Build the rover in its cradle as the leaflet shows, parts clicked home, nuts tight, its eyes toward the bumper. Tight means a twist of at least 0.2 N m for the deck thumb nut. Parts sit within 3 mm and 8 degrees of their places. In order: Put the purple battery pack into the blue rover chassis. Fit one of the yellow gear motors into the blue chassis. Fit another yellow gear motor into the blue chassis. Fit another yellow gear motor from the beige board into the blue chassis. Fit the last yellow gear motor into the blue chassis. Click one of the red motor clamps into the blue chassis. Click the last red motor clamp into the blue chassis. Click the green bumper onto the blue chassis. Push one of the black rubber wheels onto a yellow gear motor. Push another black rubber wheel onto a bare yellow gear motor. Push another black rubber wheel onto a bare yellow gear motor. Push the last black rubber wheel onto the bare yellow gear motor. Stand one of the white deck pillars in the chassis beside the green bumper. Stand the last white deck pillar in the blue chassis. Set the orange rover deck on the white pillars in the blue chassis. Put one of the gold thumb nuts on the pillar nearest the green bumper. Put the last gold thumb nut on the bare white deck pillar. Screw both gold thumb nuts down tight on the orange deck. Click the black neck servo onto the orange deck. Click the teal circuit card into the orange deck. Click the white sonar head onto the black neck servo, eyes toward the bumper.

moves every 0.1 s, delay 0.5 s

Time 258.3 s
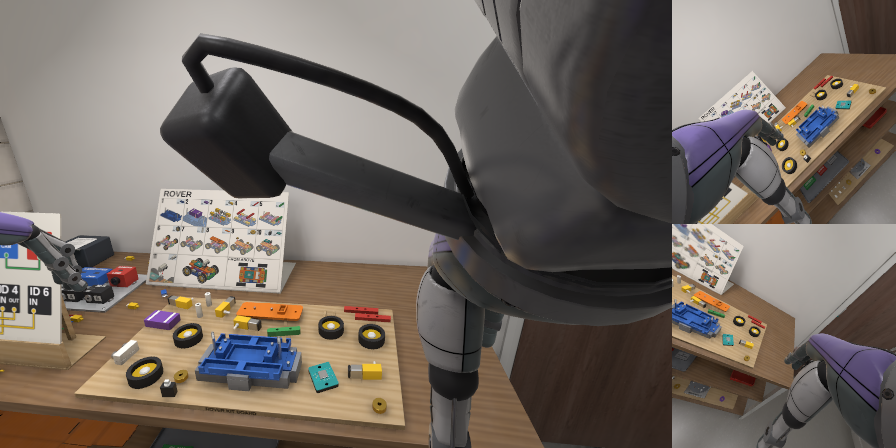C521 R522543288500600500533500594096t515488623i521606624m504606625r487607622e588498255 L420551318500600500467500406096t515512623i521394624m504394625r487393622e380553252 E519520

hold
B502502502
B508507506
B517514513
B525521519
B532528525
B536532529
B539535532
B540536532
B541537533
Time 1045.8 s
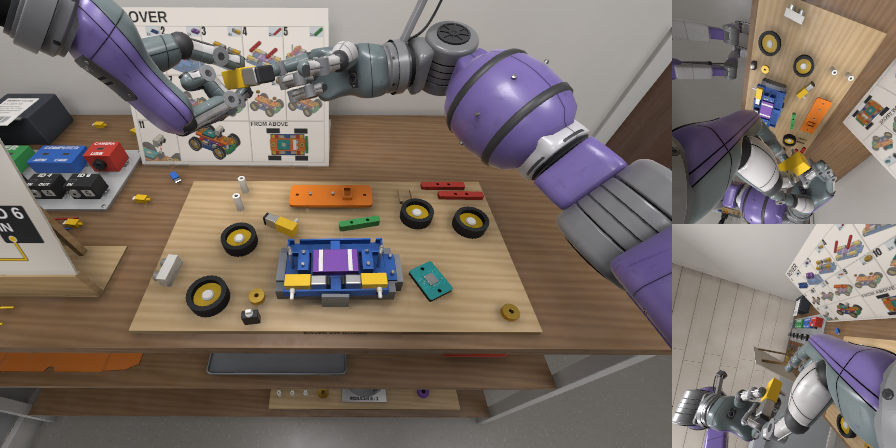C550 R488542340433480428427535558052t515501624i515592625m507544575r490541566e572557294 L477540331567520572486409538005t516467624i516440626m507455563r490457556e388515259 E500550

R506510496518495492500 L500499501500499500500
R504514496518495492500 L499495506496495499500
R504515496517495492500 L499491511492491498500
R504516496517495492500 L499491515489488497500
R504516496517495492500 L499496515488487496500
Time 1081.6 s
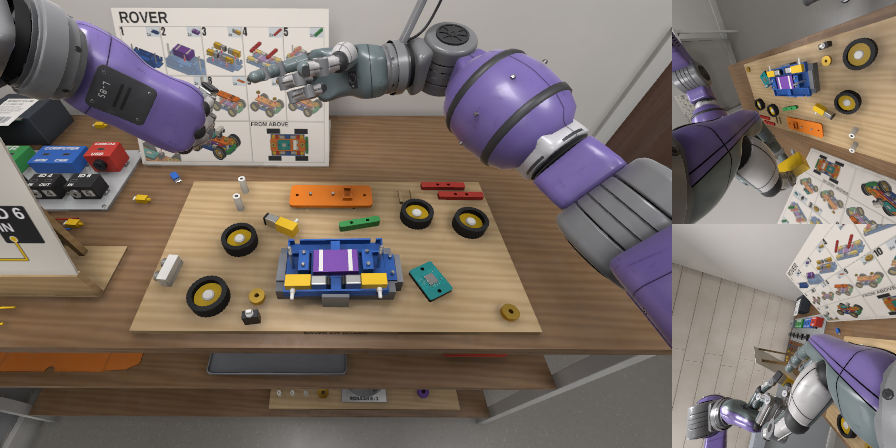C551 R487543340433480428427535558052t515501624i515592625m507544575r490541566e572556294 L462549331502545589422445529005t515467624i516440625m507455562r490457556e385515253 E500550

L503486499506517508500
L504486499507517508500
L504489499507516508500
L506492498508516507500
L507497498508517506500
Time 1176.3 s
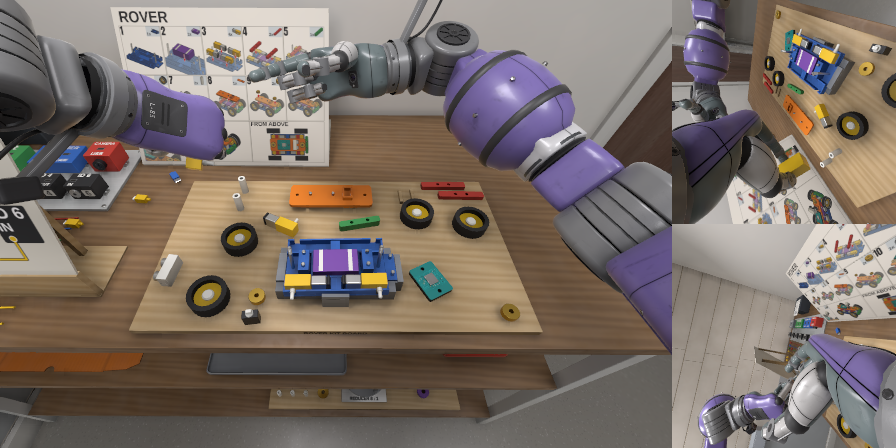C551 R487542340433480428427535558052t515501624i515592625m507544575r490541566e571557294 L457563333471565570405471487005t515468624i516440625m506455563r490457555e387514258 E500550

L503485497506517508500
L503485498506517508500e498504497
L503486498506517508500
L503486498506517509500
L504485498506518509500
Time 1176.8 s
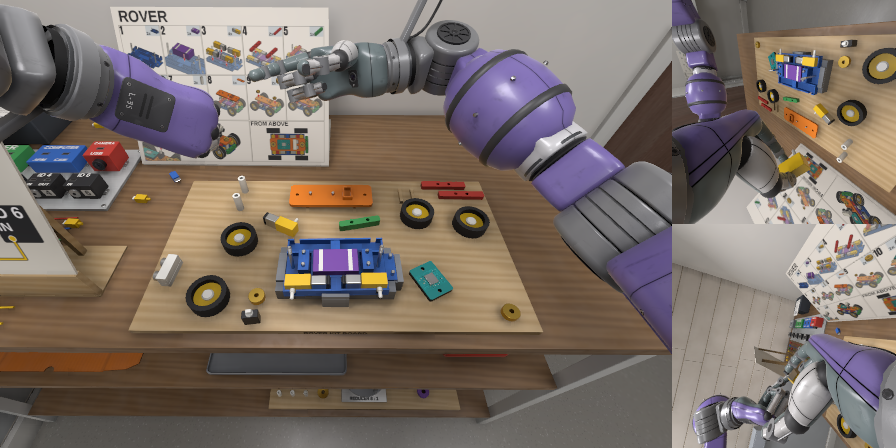C551 R487542340433480428427535558052t515501624i515592625m507544575r490541566e571557294 L460555332486553584411457512005t515468624i516440625m506455563r490457555e386514255 E500550

L504485498506517508500
L503485498506517508500
L503485498506517509500
L503485499506517509500
L503486499506517508500
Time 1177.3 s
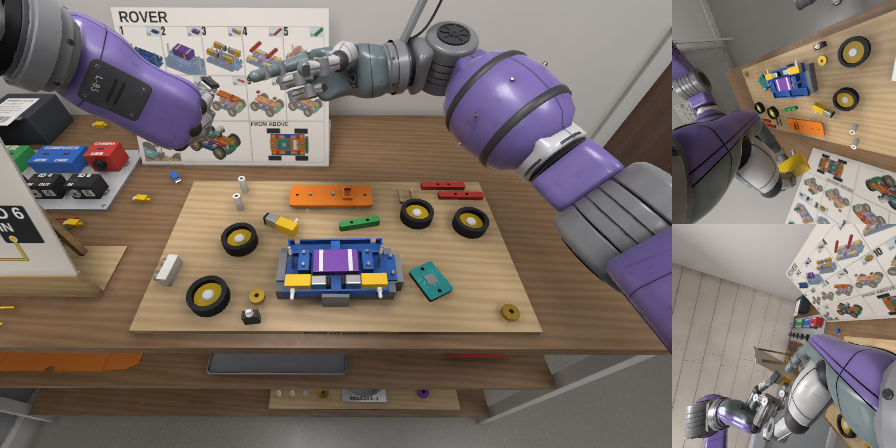C551 R487542340433480428427535558052t515501624i515592625m507544575r490541566e571557294 L463547331506543590426442533005t515468624i516440625m506455563r490457555e385515253 E500550

L503487499507517508500
L504489499507517508500
L506493498507517507500
L507497498508517506500
L508502497510517505500
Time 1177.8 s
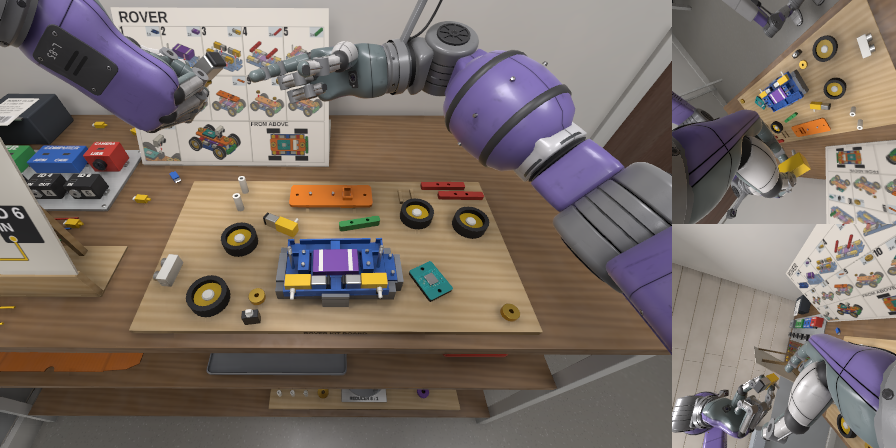C551 R487542340433480428427535558052t515501624i515592625m507544575r490541566e571557294 L465540330526536590445429544005t515468624i516440625m506455563r490457555e385514254 E500550

L509506497511516505500
L510508497510516504500
L511509498509515503500
L513508505507511502500
L515507511504506502500
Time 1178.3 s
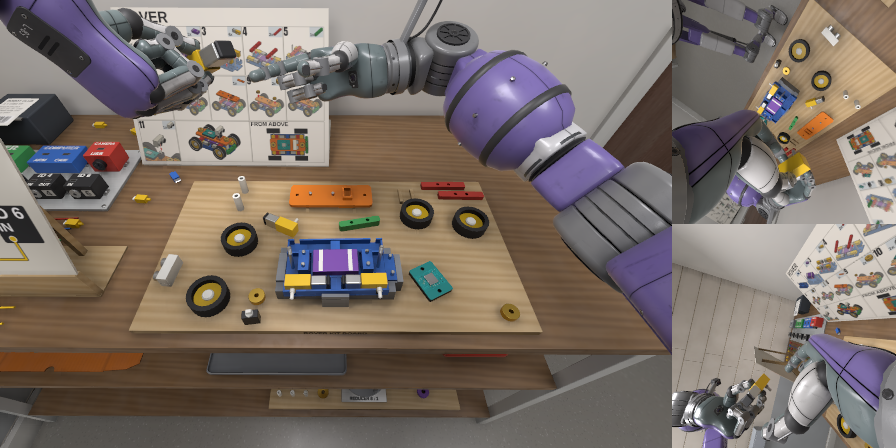C551 R487542340433480428427535558052t515501624i515592625m507544575r490541566e571557294 L469536329551528581472416546005t515468624i516440625m506455563r490457555e386514255 E500550

L510504509
L504502503
hold
hold
R504496497505498497500
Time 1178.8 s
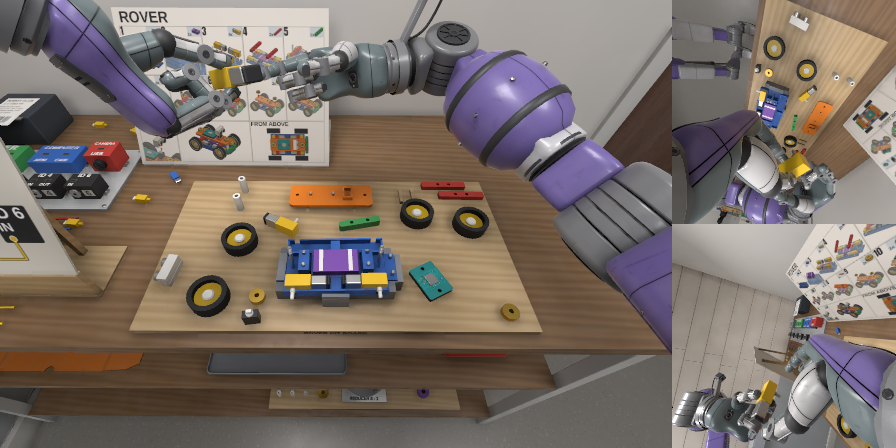C550 R487542340433480428427535558052t515501624i515592625m507544575r490541566e571557294 L475539329566520572486409538005t515468624i516440625m506455563r490457555e386517256 E500550

R507492494511496495500
R509494493515496494500
R508500494516495493500
R507506495517495492500
R505510495517495492500 L500499501499499499500
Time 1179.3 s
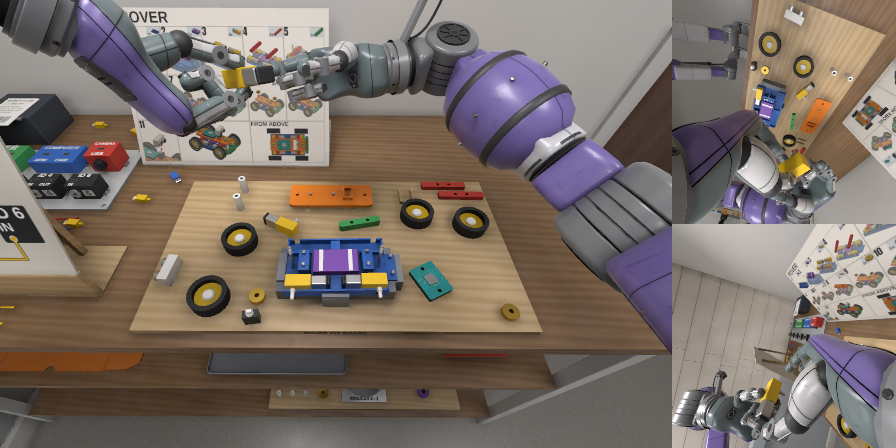C551 R488542339434483427427535558052t515501624i515592625m507544575r490541566e572556294 L477540330567520572487409538005t515468624i516440625m506455563r490457555e388516259 E500550

R504514496517495492500e504490501 L499495506496495499500
R504515496518495492500 L499491512492491498500
R504516496518495492500 L499492515489488497500
R503516496517495492500 L499496515488487496500
R503515496517495493500 L499503513488486496500
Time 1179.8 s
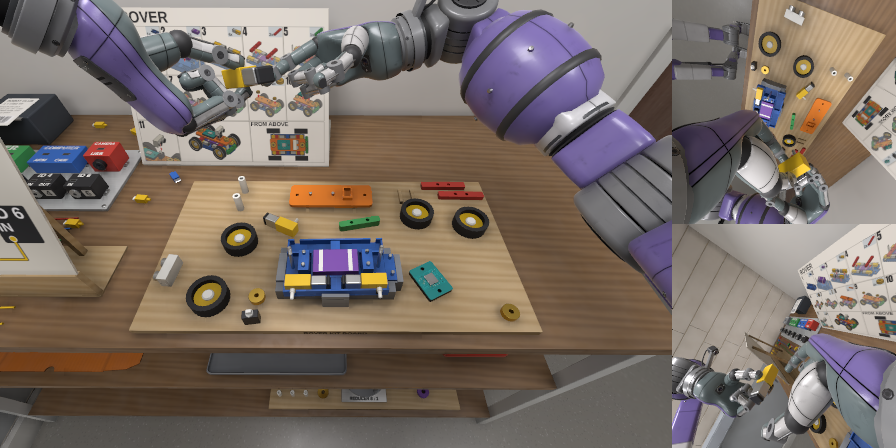C551 R492543336439510421426528561052t515501624i515592625m507544575r490541566e574551295 L477540331567520572486409538005t515468624i516440625m506455563r490457555e388516259 E500550

R503516495517495492500 L500509511487485496500
R504517495517495492500 L500516509487485497500
R503516495517494492500 L500520508487486497500e508496509
R503516495518495492500 L500522508487486496500
R503516494518495492500 L500521507487486496500
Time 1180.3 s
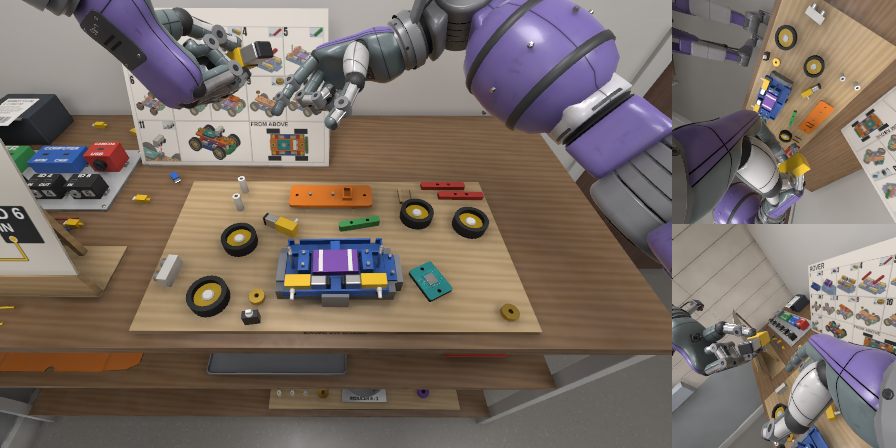C551 R494553334451545425423518561052t515501624i515592625m507544575r490541566e576548296 L476538338552531579472418550005t515468624i516440625m506455563r490457555e392513265 E500550

R503516494517495493500e511496496 L500521507487486496500
R503516495516495493500 L500521508488486496500
R503517495517495492500 L500521508487486497500
R504518494517495492500 L500521508487486497500
R504516493517495493500 L501521508488486496500
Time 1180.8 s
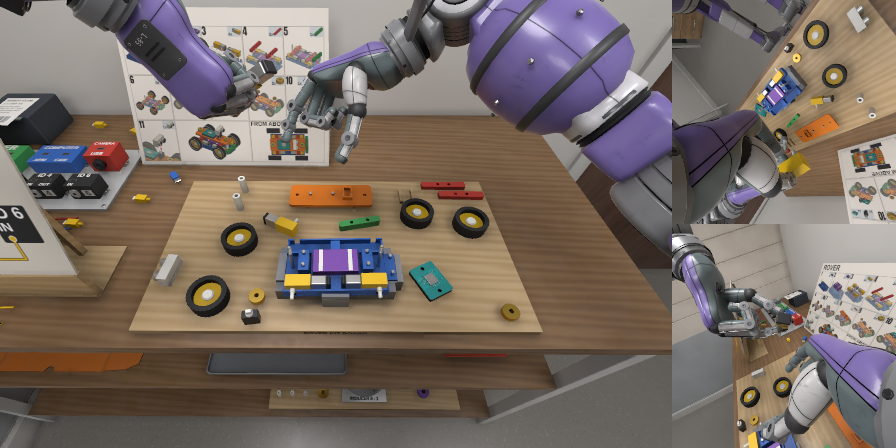C551 R497563332466573441419510558052t515501624i515592625m507544575r490541566e581547294 L475549342534548581453434559005t515468624i516440625m506455563r490457555e396512270 E500550

R504517493517495493500 L500521508488486496500
R504516493517495492500 L500521508487486496500
R504517493517495492500 L500521509487486496500e510502510
R505516492517495493500 L500521509487486497500
R505517492516495493500 L499520509488486497500
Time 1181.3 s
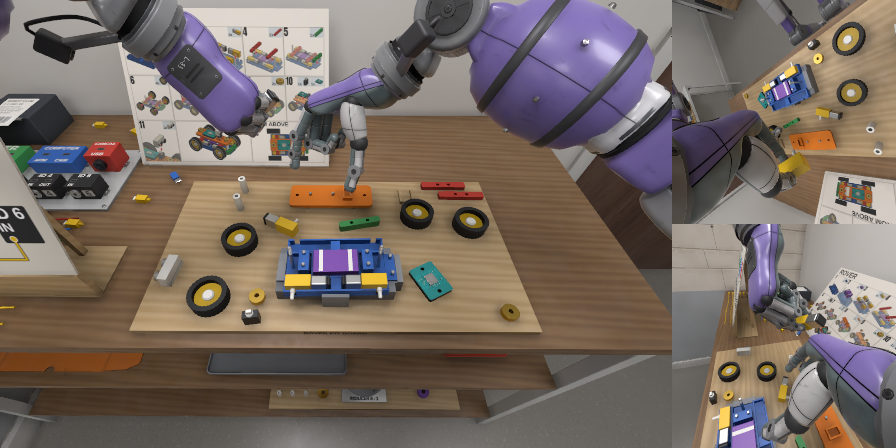C551 R499573330482591464415504553052t515501624i515592625m507544575r490541566e586547292 L475561346517564575434452557005t515468624i516440625m506455563r490457555e400514276 E500550

R504518494512496494500 L499522508488486496500
R502519496508498496500 L500522509488486496500
R501513498 L500521510487486496500
L500521509487486496500
L499521509488486497500
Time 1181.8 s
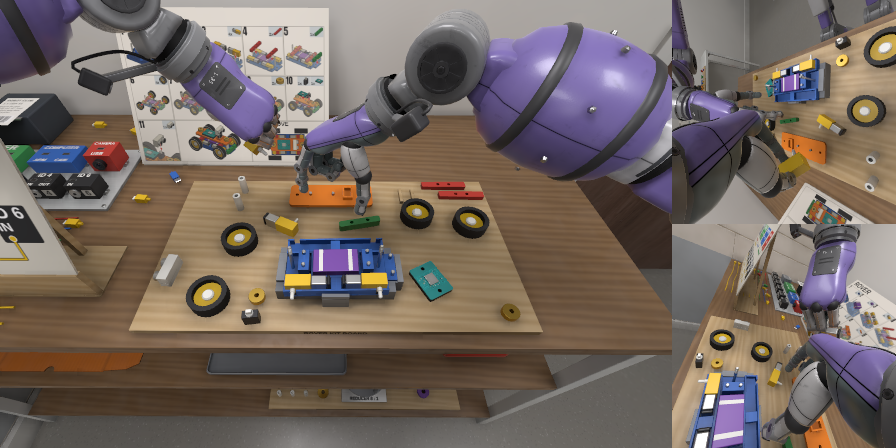C550 R502582327497600493411500545052t515501624i515592625m507544575r490541566e591548289 L474572350505580560417469547005t515468624i516440625m506455563r490457555e405516281 E500550

L499522510487486497500e514509510
L499522511487486496500
L498521511488486496500
L498521512488486496500
L498520513487486496500
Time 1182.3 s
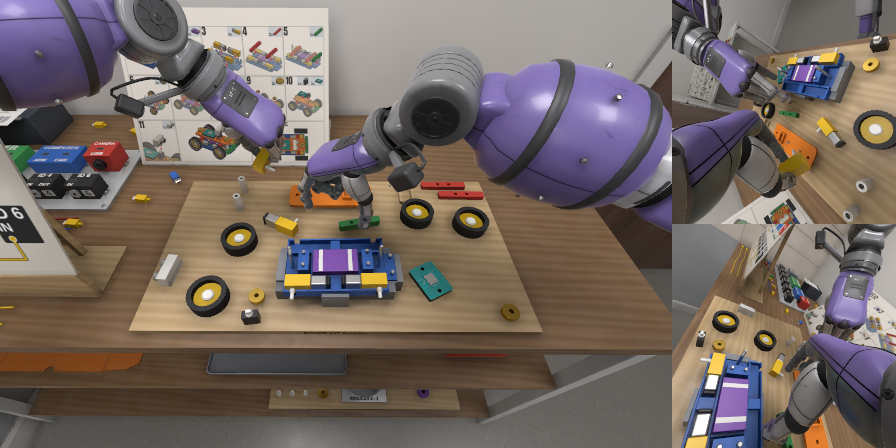C551 R503587326500600500410500544052t515501624i515592625m507544575r490541566e592550287 L473584354498592540406485530005t515468624i516440625m506455563r490457555e411523287 E500550

L498521513488486497500
L498521512489487497500
L499521509491490498500
L499520506494493498500
L499513503
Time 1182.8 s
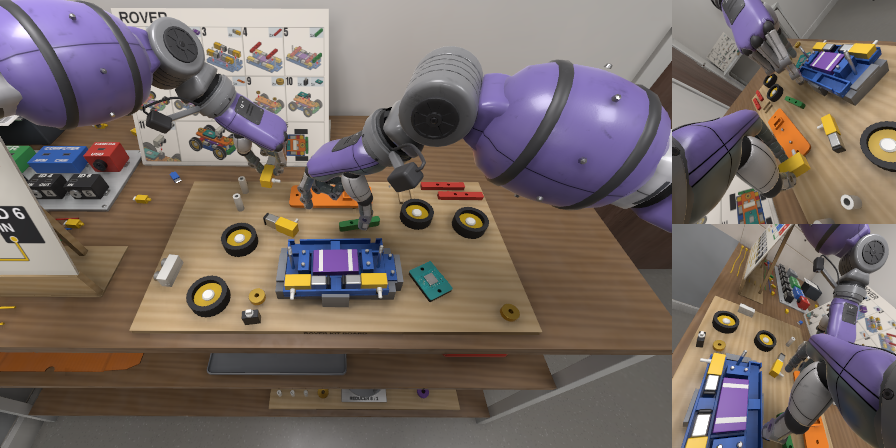C550 R503587326500600500410500544052t515501624i515592625m507544575r490541566e592550287 L473596360498599516400496507005t515468624i516440625m506455563r490457555e420531292 E500550

L499505501499499500500
hold
hold
L502489498501496500500e489486498
L504479496501492500500
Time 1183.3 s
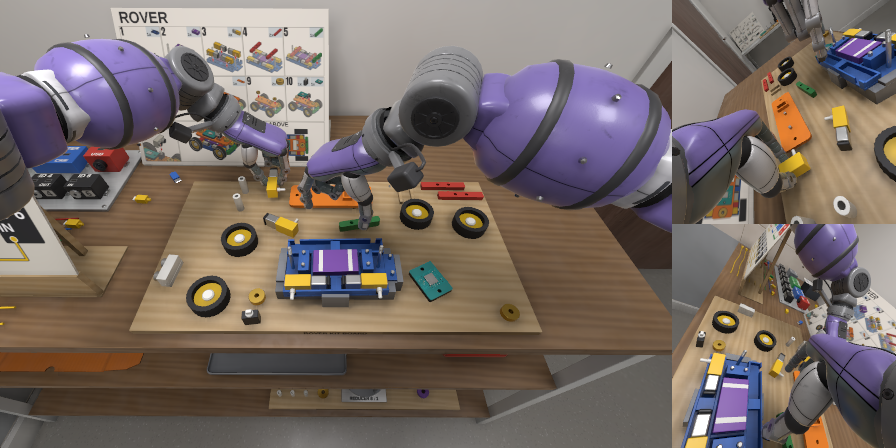C551 R503587326500600500410500544052t515501624i515592625m507544575r490541566e592550287 L472606363500600502400500491005t515468624i516440625m506455563r490457555e428539296 E500550

L506475493500487500500
L508480490500483500500
L506483489500481499500
L502486488500480499500
L495489486500480499500
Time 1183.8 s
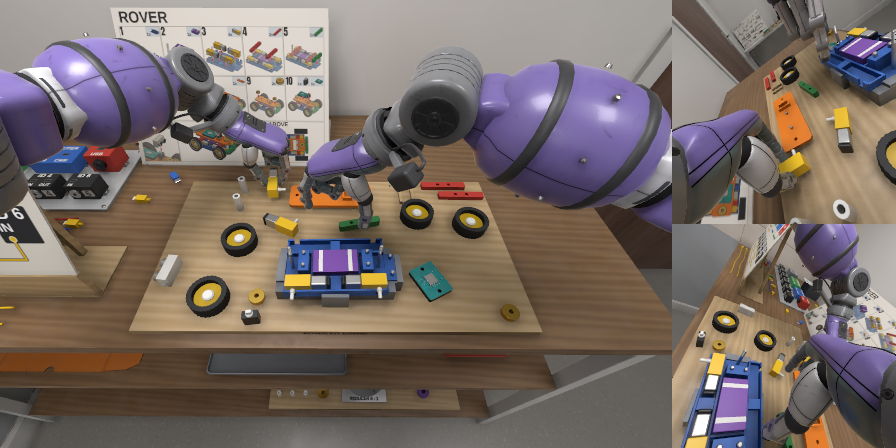C551 R503587326500600500410500544052t515501624i515592625m507544575r490541566e592550287 L473602362500600502401500486005t515468624i516440625m506455563r490457555e425534295 E500550

L490493486500480499500
L485496486499480499500
L482497485499480500500e485478484
Re501496500 L480498485500480500500e485482482
L480498485500480500500e485485483
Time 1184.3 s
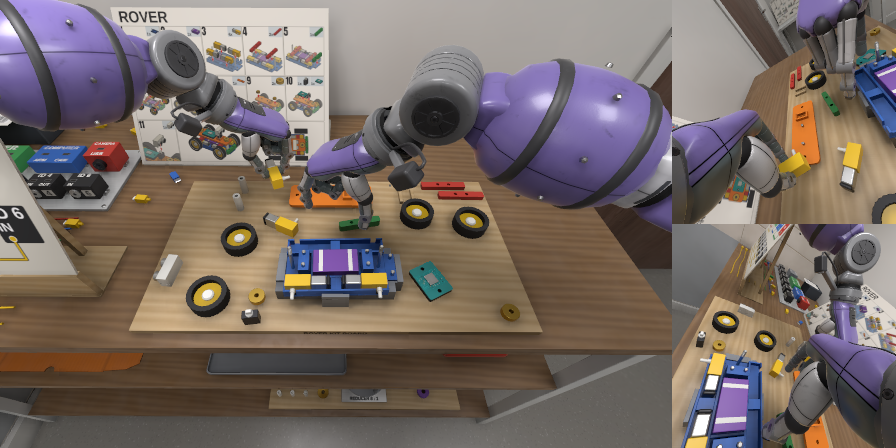C551 R503587326500600500410500544052t515501624i515592625m507544575r490541566e592550287 L475594357499600502410500457005t515468624i516440625m506455563r490457555e415524290 E500550

L480499486499480500500e484494484
L481502488499480500500e481506484
L481505490500479500500e480516485
L480508491500479500500e480522485
L479510493500479500500e483524487
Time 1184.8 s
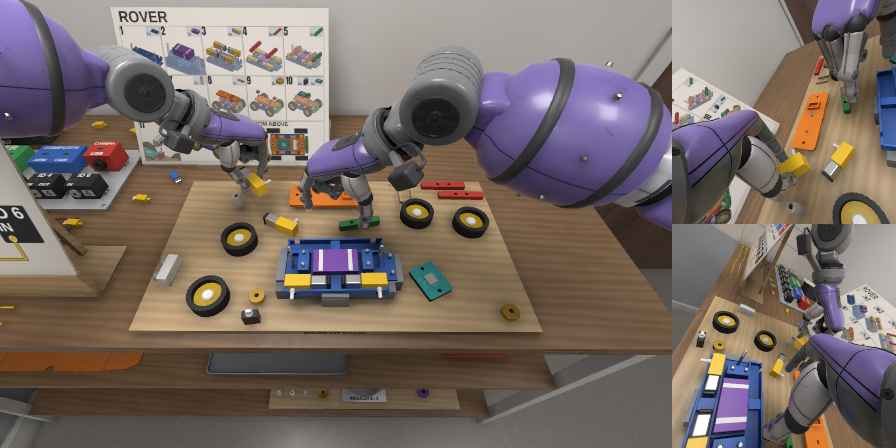C551 R503587326500600500410500544052t515501624i515592625m507544575r490541566e592549288 L466592349500600502430501428005t515468624i516440625m506455563r490457555e407513282 E500550

L479512495500480500500e487521490
L480512495500480500500
L480513495500480500500
L480513494500481500500
L480513495500481500500t503473489
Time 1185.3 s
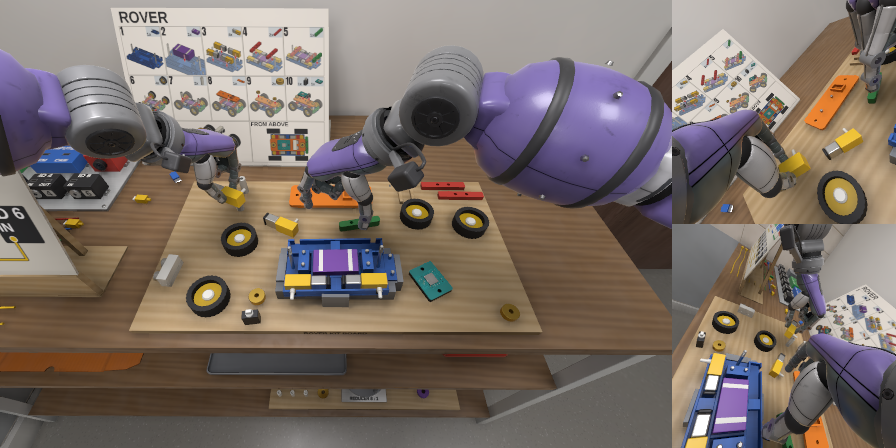C550 R503587326500600500410500544052t515501624i515592625m507544575r490541566e593549288 L455595343499600501465501406005t515468624i516440625m506455563r490457555e395519272 E500550

L485515496500485500500
L490517497500490500500
L495512498500495501500
hold
hold
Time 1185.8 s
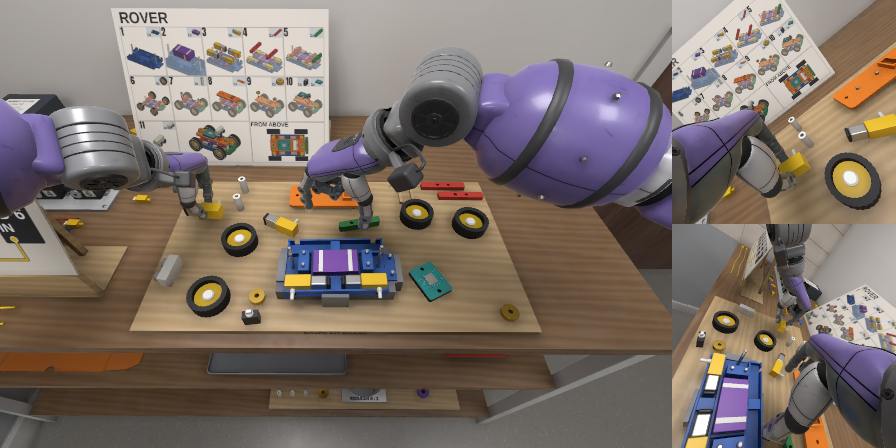C551 R503588326500600500410500544052t515501624i515592625m507544575r490541566e592549288 L445601341500600501496501400005t515468624i516440625m506455563r490457555e392525269 E500550

hold
hold
L501502500
L501503500
L501504500
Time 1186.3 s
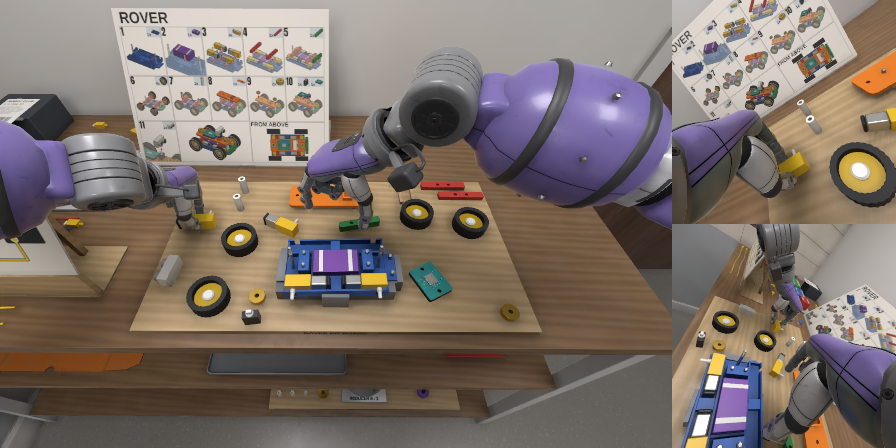C551 R503587326500600500410500544052t515501624i515592625m507544575r490541566e592549288 L441606340499600501509501400005t515468624i516440625m506455563r490457555e392528268 E500550

L500503500
hold
hold
R500494502495501502500 L500500500t502479492i503520492
R500488505489503505500 Lt501493498i501507498
R500484507486504507500 Lt500501500i500499500
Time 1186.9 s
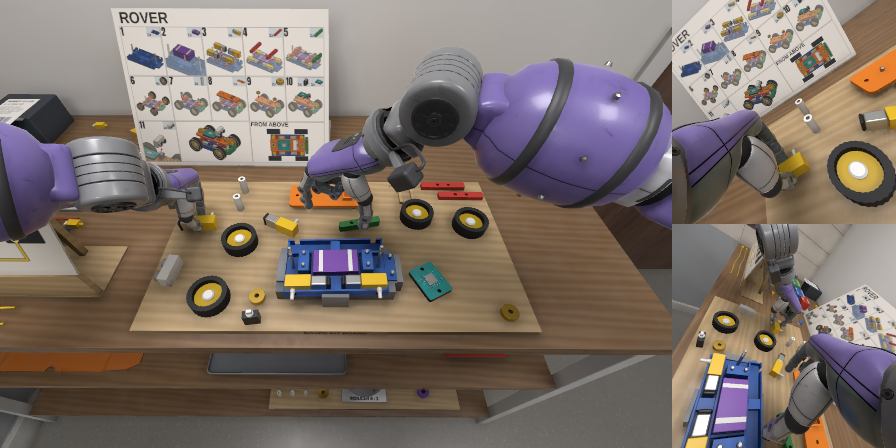C551 R503587326500600500410500544052t515501624i515592625m507544575r490541566e592549288 L442607340499600500509501400005t515468624i516440625m506455563r490457555e392529269 E500550

R500482508484505507500 Lt500501500i500499500
R500482507483505507500 L500499500t500502500i500498500
R500482508483505508500 Lt500502500i500498500
R500482507483505508500 L500498500t500505500i499494500m500500502r500501502
R500482506483505507500 L500497500r500501505e501496501
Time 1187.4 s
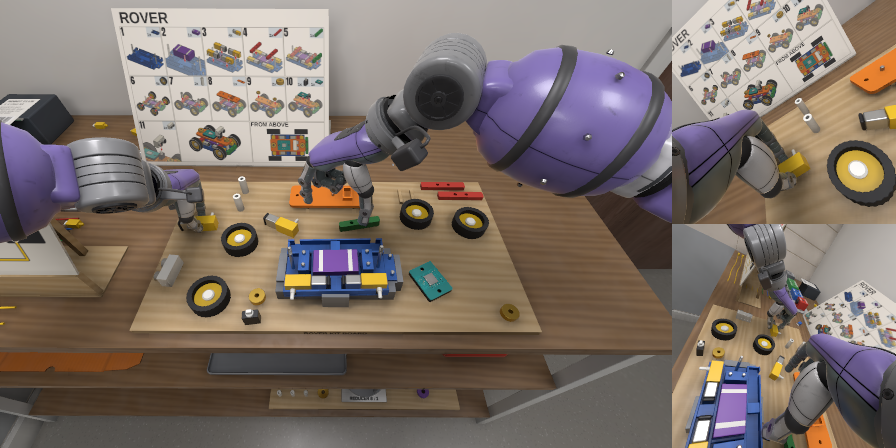C550 R503583328494599487412501547052t515501624i515592625m507544575r490541566e592548288 L442608340499600501509501400007t515469624i515439625m506455563r490457555e392529269 E500550

R500482506483505507500 L500494500t500503500i500496500m500501507r500501506e500494500
R500482506484505508500 L500491500m500501504r500501505
R501483506484505508500 L500490499499501499500m500501507r500501505
R501483505483505507500 L500489499t500501501i500499500m500500505r500501504
R500483505483505507500 L500490500m500500505r500501503
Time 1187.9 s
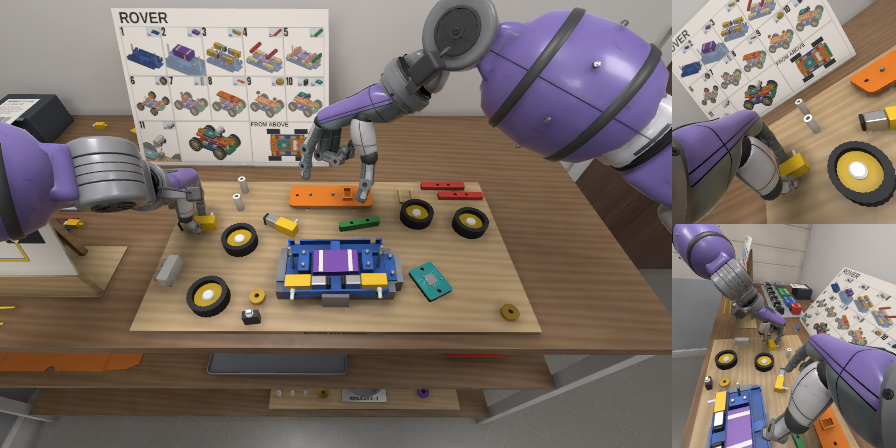C550 R502573330479589459416505554052t515501624i515592625m507544575r490541566e588547291 L442607340499600501509501400015t515474624i515433626m506455564r490458557e392528269 E500550

R500483505483505508500 L500492500r500500502
R501484505483505508500
R501484505483505507500e495499503 L500498500
R500484505483505507500e496498503
R500484505483505508500
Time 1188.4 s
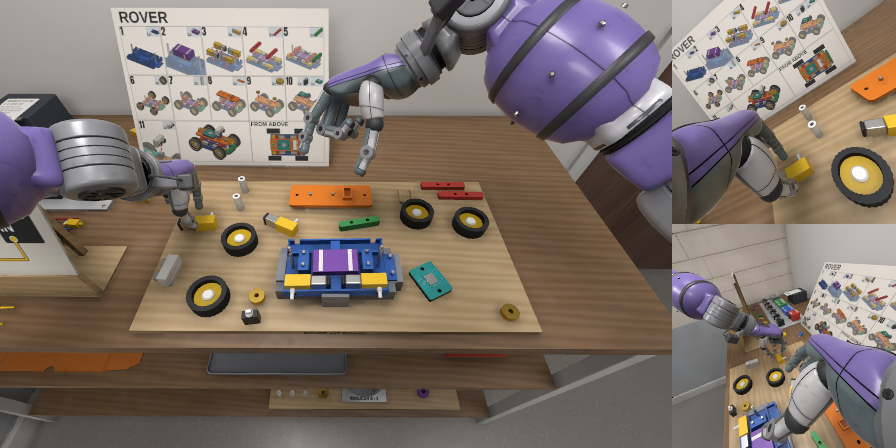C550 R502563332463569437420511559052t515501624i515592625m507544575r490541566e584547293 L442601339500600500508500400017t515476625i515431626m506457573r490460565e391526267 E500550

R500484504483505508500
R500484504483504507500
R500484504484504507500
R500484504483505508500
R500484503483505508500
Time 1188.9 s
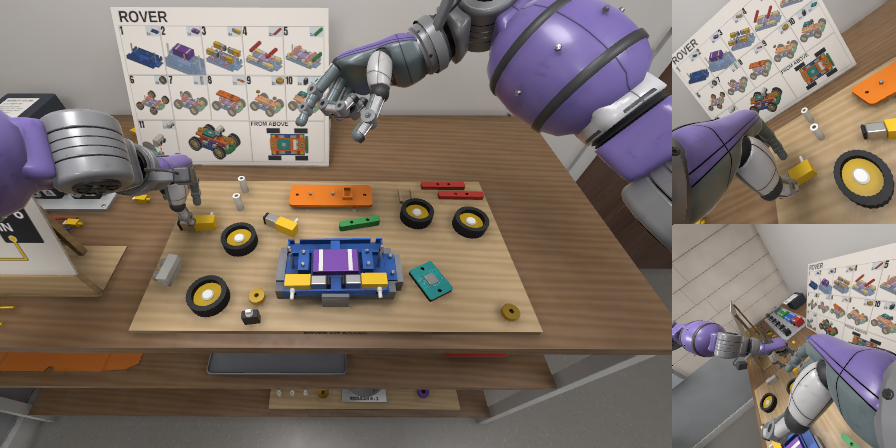C551 R501553334449541424423519562052t515501624i515592625m507544575r490541566e581547294 L442600339500600500508500400017t515476625i515431626m506457574r490460566e391525267 E500550

R500485503483505507500
R499488505483505507500
R499492506484505508500
R498499507486504507500
R498504507489503505500
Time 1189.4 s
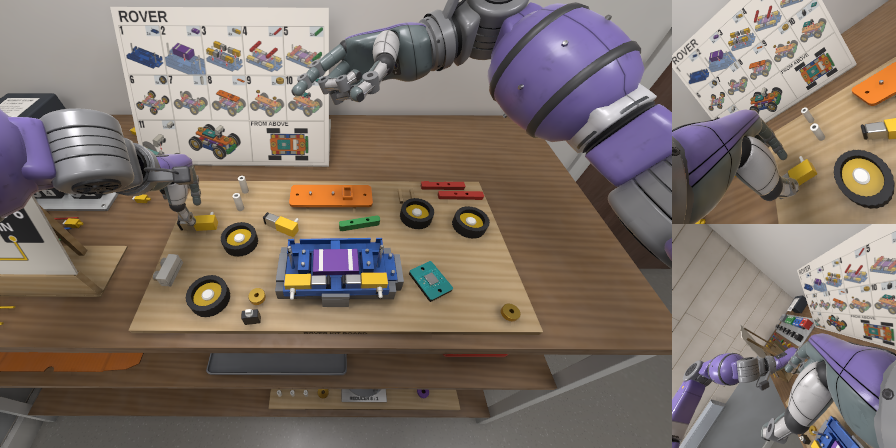C551 R501543336439510421425528561052t515501624i515592625m507544575r490541566e580550294 L442600339500600500508500400017t515476625i515431626m506457574r490460566e391525267 E500550

R499504505494502503500
R500502502498501501500
R500500500
hold
L500501500
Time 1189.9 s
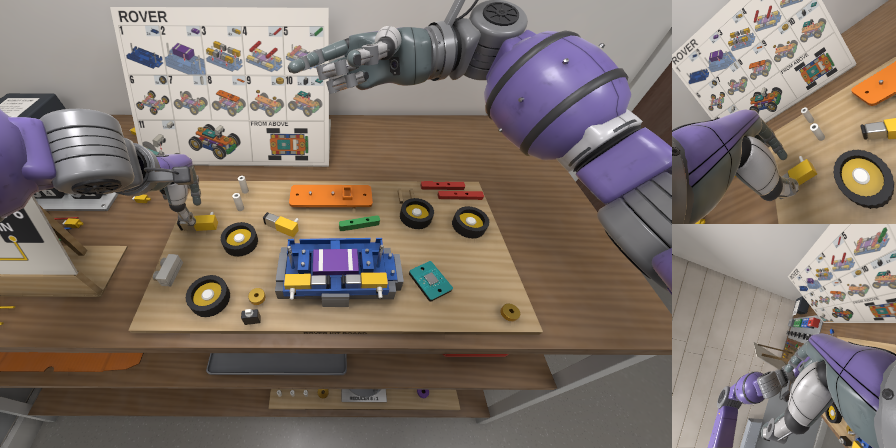C551 R500539339434482427426535558052t515501624i515592625m507544575r490541566e579555292 L442600339500600500508500400017t515476625i515431626m506457574r490460566e391525267 E500550

L500508500
L500514500t501495500i500503500
L500517500t500493500i500506500
L500515500e503504504
L500509500t500494500i500506500
Lt500494500i500506500
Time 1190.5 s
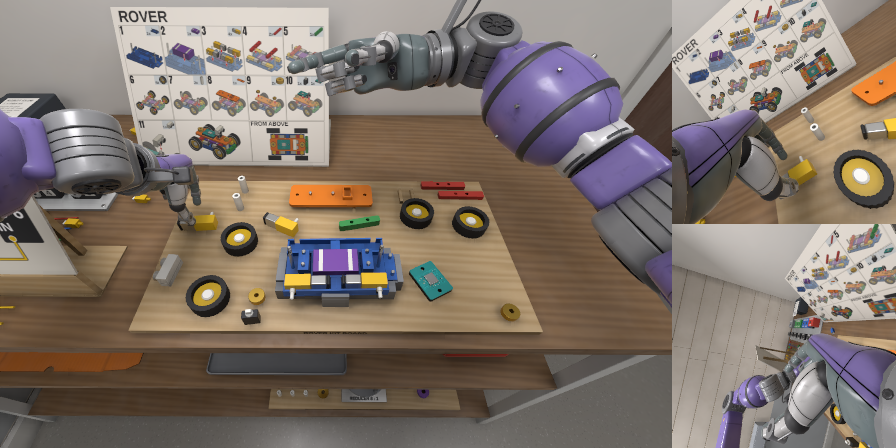C551 R500540340434480428427535558052t515501624i515592625m507544575r490541566e579555292 L442600339500600500508500400017t515476625i515431626m506457574r490460566e391526267 E500550

Lt500496500i500506500
Lt500493498i501507498
Lt502483493i503517493m500500498r500500497
Lt503473488i505526488m500500497
R498500500 L500498500t503471487i505527487r500500497
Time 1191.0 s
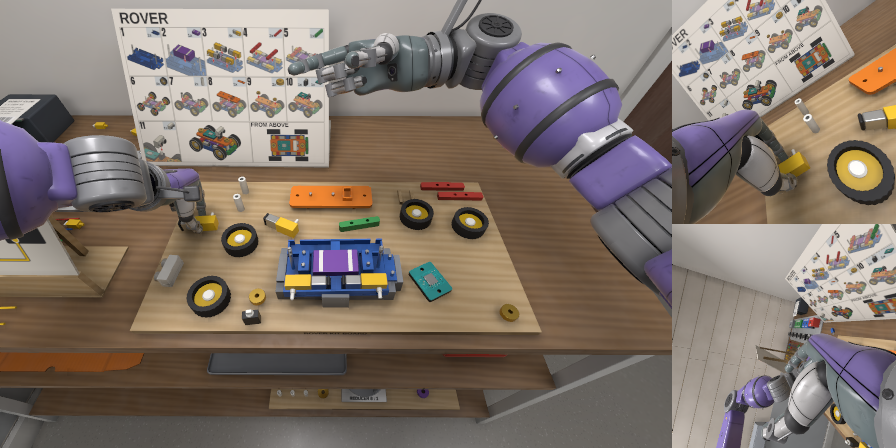C550 R500541340434480428427535558052t515501624i515592625m507544575r490541566e579556292 L442608339500600500508500400007t515469625i515437626m506457574r490460566e392528269 E500550

R486501502 L502490499500503501500i505527488m500500497r500500497
R473503504 L503481499500507503500m500500497r500500497
R469506501 L505479499500512505500m500500497r500500497
R474507497 L507482498499516507500t504473489m500500497r500500497
R485505496 L510485497499518509500
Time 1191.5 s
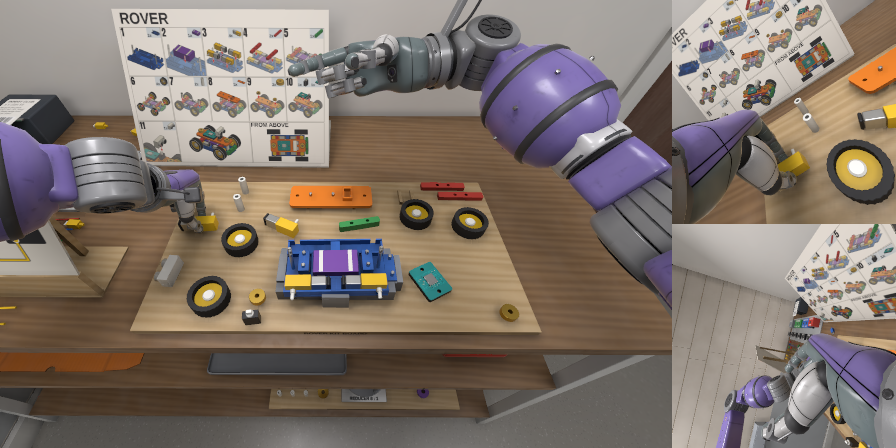C551 R500541340434480428427535558052t515501624i515592625m507544575r490541566e579556292 L442608339500600500508500400004t515467624i515439625m507456572r490460563e392528269 E500550

Re499502500 L510485497499518509500m500500497r500499497e504486503
L508486497499518508500e504485502
L508485497499518508500m500500497e504488502
L509485497500518509500m500499498r499499499e502495501
L509485497500518509500e500498500
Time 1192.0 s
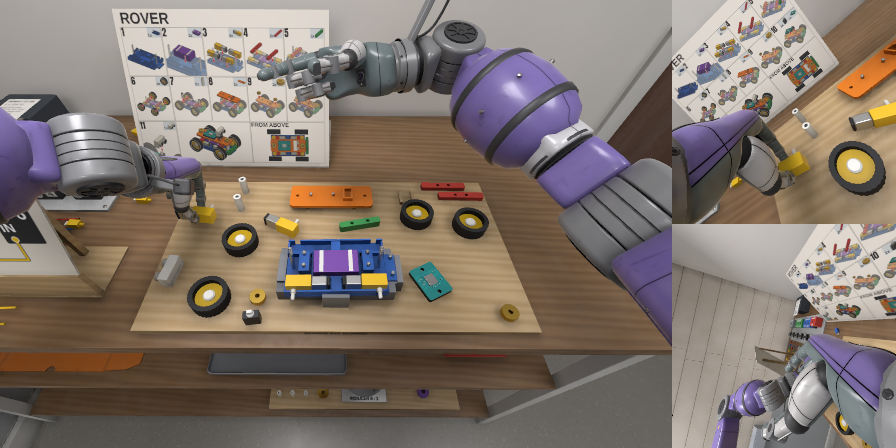C551 R488543340434480428426535558052t515501624i515592625m507544575r490541566e571557294 L444599339491600500489499401004t515466624i516439625m507456567r490459559e392524268 E500550

L507486497501518509500e500495499
L507485497503517508500
L507486496504517508500
L506485496505517508500
L505486496505517508500
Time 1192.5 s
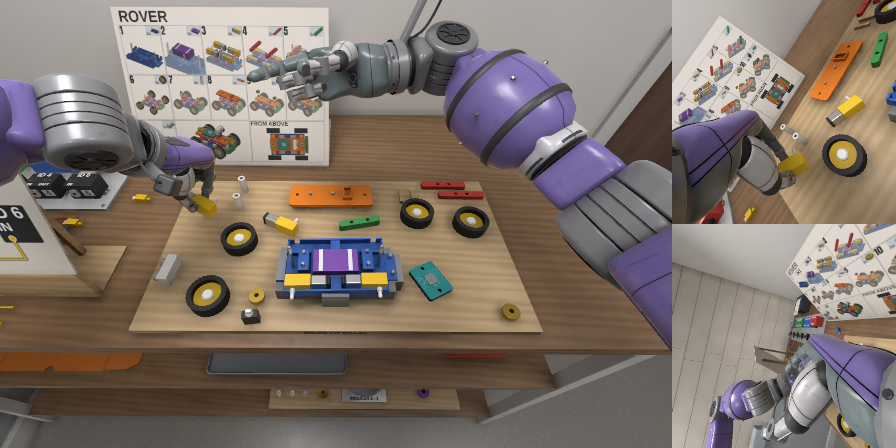C551 R487542339434480428426535558052t515501624i515592625m507544575r490541566e572557294 L448591337476597505458494409004t515466624i516439625m507456564r490458556e393518268 E500550

L505486497506517508500
L506485496506517508500e496500494
L506485496506517508500e496501494
L505486496506516508500
L505486497506517508500
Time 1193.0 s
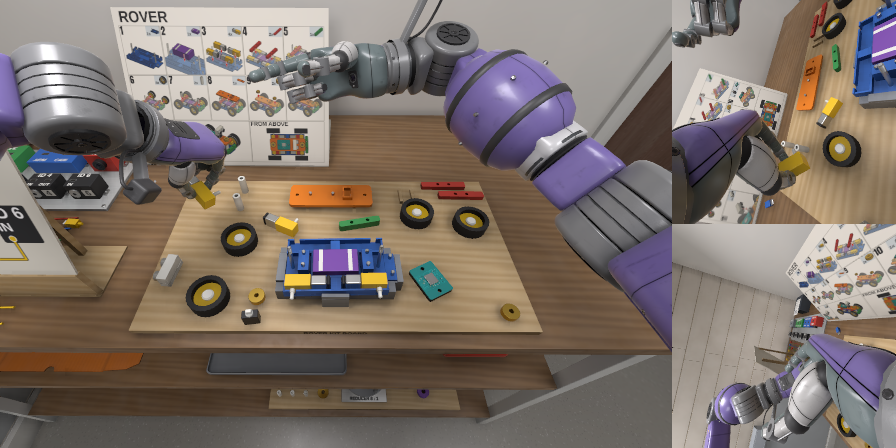C550 R488542340434480428426535558052t515501624i515592625m507544575r490541566e572557294 L451583336466592520433491426004t515466624i516439625m507455563r489458556e392515266 E500550

L505485497506517508500t505473489m500500499r500499500
L505485496506517509500
L504485496506517509500e495502493
L504486497506517508500e495504493
L504487497506517508500
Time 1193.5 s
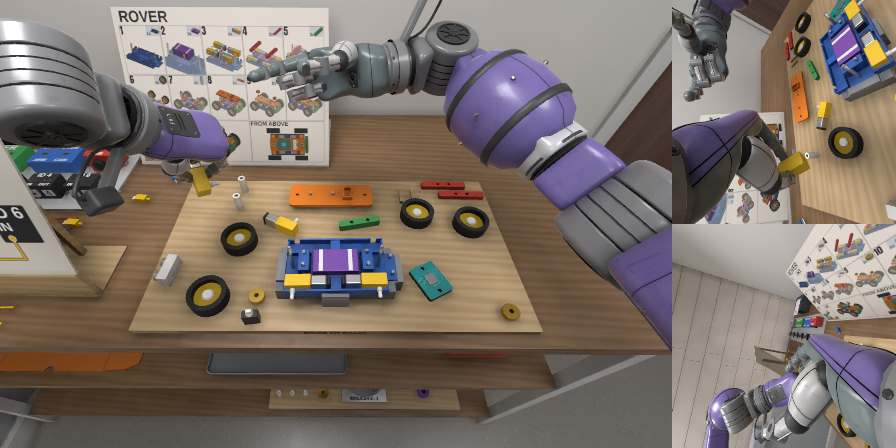C551 R488542340434480428426535558052t515501624i515592625m507544575r490541566e572557294 L453576335462584539417487446004t515466624i516439625m507455563r489458556e391514264 E500550

L504487497506516508500
L503491498504510505500
L501497499
hold
hold
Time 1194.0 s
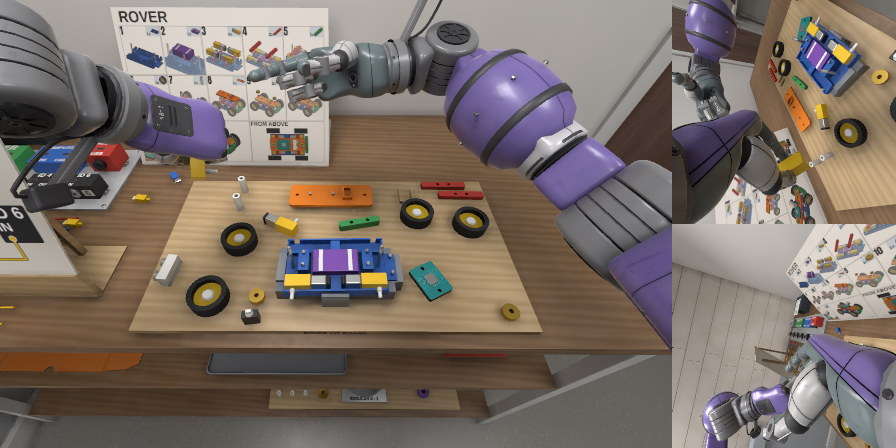C550 R488542340434480428427535558052t515501624i515592625m507544575r490541566e572557294 L456567334466571562406477475004t516466624i516439625m507455563r489457556e388514260 E500550

hold
L502494499502507503500e498503498
L503488497505514507500e496505495
L503485496506517508500e497500493
L503486497506517508500e497498493
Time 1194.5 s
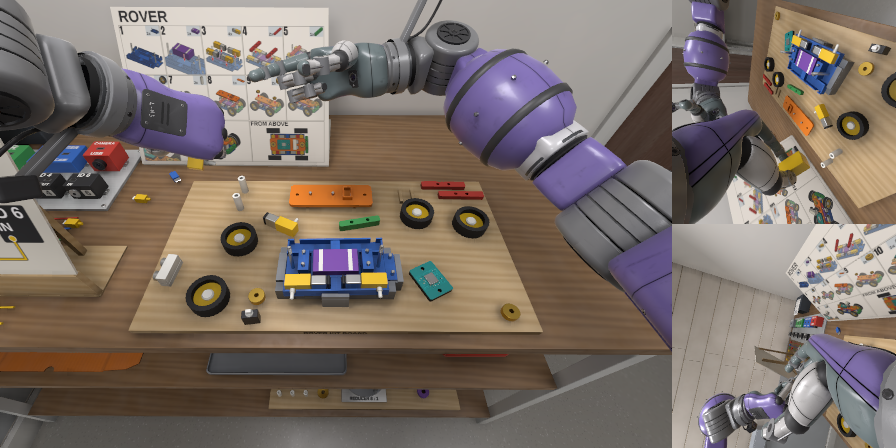C551 R488542340434480428427535558052t515501624i515592625m507544575r490541566e572557294 L457564333470566569405472485004t516466624i516439625m507455563r489457556e388514258 E500550

L504486498506517508500
L504486498506517509500
L503486497506517509500e498505497
L503485497506517508500e498503496
L503486498506517508500e498500496
